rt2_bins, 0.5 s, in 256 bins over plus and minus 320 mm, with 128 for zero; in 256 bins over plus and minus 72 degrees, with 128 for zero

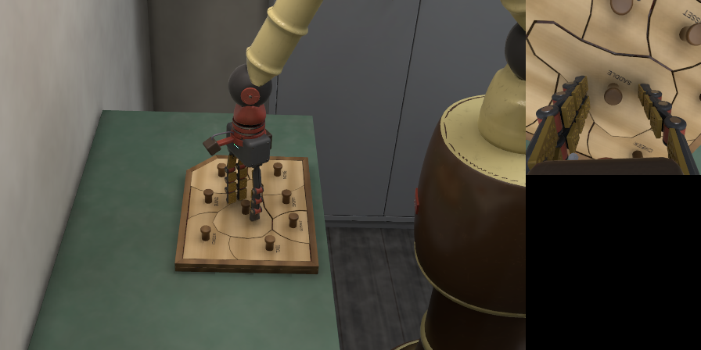R 560 73 49, 1 0 -100, -62 79 0, 61. Base. Camera 421 1281 1017, 7 -80 -59, -99 -11 4

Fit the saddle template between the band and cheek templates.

0 129 128 151 128 128 128 138 128 128 128
